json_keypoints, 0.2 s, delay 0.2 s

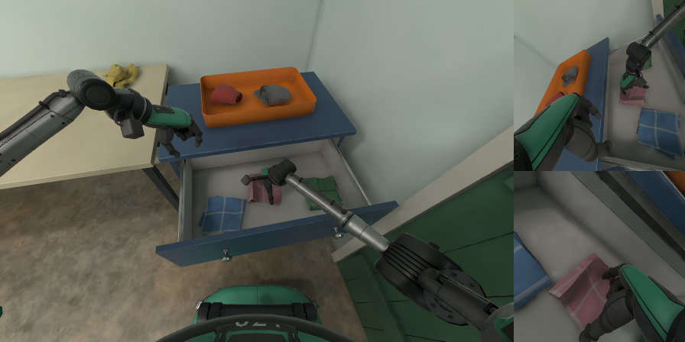R 520 -41 614, -16 -3 -99, 97 20 -16, 72, tips 15 -12 123, 15 105 123, 7 43 74, -10 41 67, -21 39 60. L 492 186 881, -1 2 -100, -63 77 2, 28, tips 15 -17 124, 15 -77 126, 6 -44 74, -10 -40 66, -21 -39 59. Base. Head 0 45. Camera 148 0 1254, 58 0 -81, 0 -100 0
{"right": {"points": [538.9, -37.2, 732.0, 475.4, -50.3, 621.1, 563.9, -31.7, 606.1], "thumb": [15.1, -12.3, 123.0], "index": [15.2, 105.3, 123.5], "middle": [6.5, 43.2, 74.3], "ring": [-9.9, 40.5, 66.6], "little": [-21.0, 38.8, 59.6]}, "left": {"points": [493.8, 184.2, 1001.0, 476.9, 204.7, 881.5, 507.5, 167.5, 880.5], "thumb": [15.1, -17.0, 124.3], "index": [15.1, -76.6, 125.5], "middle": [6.3, -43.9, 74.2], "ring": [-9.7, -39.8, 66.2], "little": [-20.9, -38.7, 59.5]}, "base": [0.0, 0.0, 0.000], "head": [0.001, 0.786]}

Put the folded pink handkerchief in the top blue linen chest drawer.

{"right": {"points": [539.2, -37.8, 728.9, 475.5, -50.9, 618.1, 564.2, -32.4, 603.0], "thumb": [15.4, -12.6, 122.7], "index": [15.8, 106.0, 123.8], "middle": [6.5, 43.2, 74.4], "ring": [-9.9, 40.6, 66.6], "little": [-20.7, 38.7, 59.6]}, "left": {"points": [493.8, 184.2, 1001.0, 476.9, 204.6, 881.6, 507.4, 167.5, 880.6], "thumb": [15.1, -17.8, 124.6], "index": [15.4, -76.4, 125.5], "middle": [5.9, -43.7, 74.2], "ring": [-9.6, -39.9, 65.7], "little": [-20.6, -38.6, 59.4]}, "base": [0.0, -0.1, 0.000]}
